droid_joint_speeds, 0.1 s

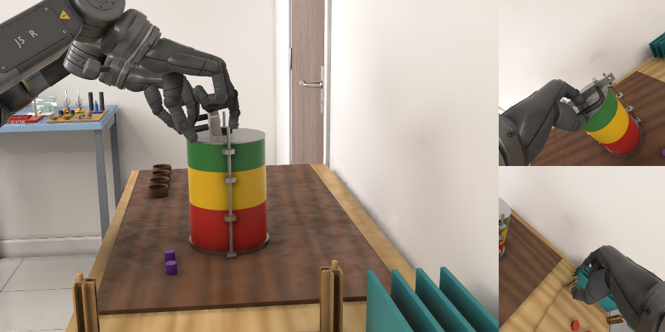R joints 132 69 -92 109 84 -70 33, 522 -305 301, 25 4 -97, 95 17 26, 28, tips 15 17 124, 15 77 126, 7 44 74, -10 40 66, -22 39 59. L joints 130 27 -97 125 55 -87 99, 484 26 248, 43 -3 -90, -90 5 -43, 5, tips 16 -34 124, 23 -55 125, 9 -54 125, -10 -41 57, -21 -40 52. Torso joints 191. Base. Camera 494 -1175 456, 9 97 -24, 100 -9 -2

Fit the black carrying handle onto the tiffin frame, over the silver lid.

[0.00, 0.00, 0.00, 0.00, 0.00, 0.00, 0.00, 0.70, 0.000, 0.000, 0.000, 0.000, 0.000, 0.000, 0.000, 0.000, 0.000, 0.000, 0.000, 0.000, 0.000, 0.000, 0.000, 0.07, 0.04, 0.03, -0.03, 0.07, 0.11, -0.30, 1.00, 0.000, 0.000, 0.000, 0.000, 0.000, 0.000, 0.000, 0.000, 0.000, -0.009, -0.007, -0.007, 0.000, 0.000, 0.000, 0.000, 0.000, 0.000, 0.00]
